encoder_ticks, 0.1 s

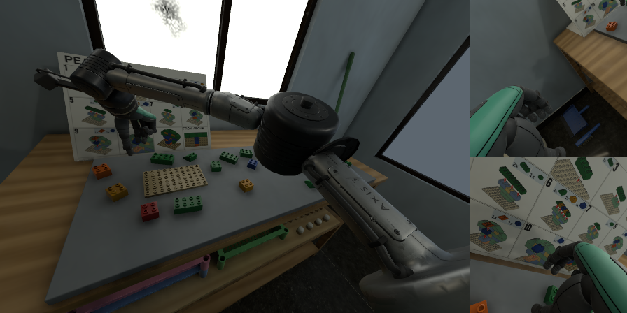R joints 127 7 -99 61 70 -82 77, 727 -6 80, 0 -1 -100, 93 -36 0, 54, tips 15 12 124, 24 81 125, 6 81 125, -10 40 66, -21 39 60. L joints 144 104 -73 121 100 -98 14, 400 420 217, -1 0 -100, -100 9 1, 53, tips 15 -13 125, 21 -81 125, 4 -81 126, -12 -82 122, -27 -84 109. Torso joints 69. Base. Head -28 12. Camera 260 -44 341, 71 -47 -52, -44 -88 19
3496,2124,919,2739,2845,1120,2919,54,15,12,124,24,81,125,6,81,125,-10,40,66,-21,39,60,3686,3235,1214,3423,3185,930,2205,53,15,-13,125,21,-81,125,4,-81,126,-12,-82,122,-27,-84,109,69,0,0,2048,1724,2182

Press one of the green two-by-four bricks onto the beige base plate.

3494,2195,921,2818,2832,1125,2933,54,15,12,124,24,82,125,6,81,125,-10,40,66,-21,39,60,3686,3235,1214,3423,3185,930,2204,53,15,-13,125,21,-82,126,4,-81,126,-12,-82,122,-27,-84,109,69,0,0,2048,1724,2182
